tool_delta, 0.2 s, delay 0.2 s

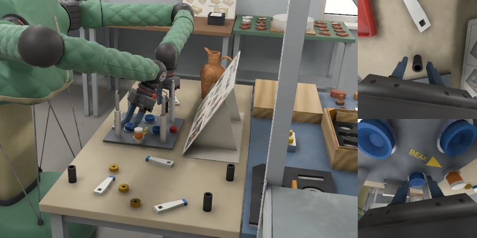R -152 713 1485, -40 88 -26, 54 0 -84, 49. L -31 715 1692, 0 100 0, 80 0 -60, 49. Camera 752, 1 42 91, 100 -3 0

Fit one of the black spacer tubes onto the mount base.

R500500500500500500500 L500500500500500500451
